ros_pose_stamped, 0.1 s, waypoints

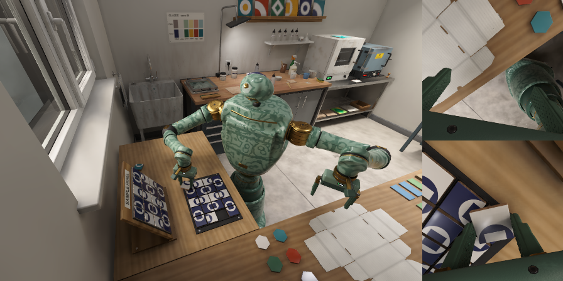R 461 -204 50, 0 0 -100, 25 -97 0, 49. L 345 425 229, 0 0 -100, 0 -100 0, 110. Base. Camera 993 249 847, -70 -40 -59, -51 86 2
right_pose: {position: {x: 0.4610, y: -0.2037, z: 0.0499}, orientation: {x: -0.992, y: -0.125, z: -0.001, w: 0.000}}
right_gripper: {position: 0.0488}
left_pose: {position: {x: 0.3455, y: 0.4248, z: 0.2294}, orientation: {x: -1.000, y: 0.002, z: 0.002, w: 0.002}}
left_gripper: {position: 0.1100}
base: {forward: 0.0000, left: 0.0000, turn_left: 0.000}

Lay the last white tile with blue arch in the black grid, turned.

right_pose: {position: {x: 0.4705, y: -0.1425, z: 0.0494}, orientation: {x: -1.000, y: -0.011, z: -0.001, w: 0.001}}
right_gripper: {position: 0.0388}
left_pose: {position: {x: 0.3457, y: 0.4248, z: 0.2300}, orientation: {x: -1.000, y: 0.000, z: 0.000, w: 0.000}}
base: {forward: -0.0008, left: -0.0005, turn_left: 0.000}
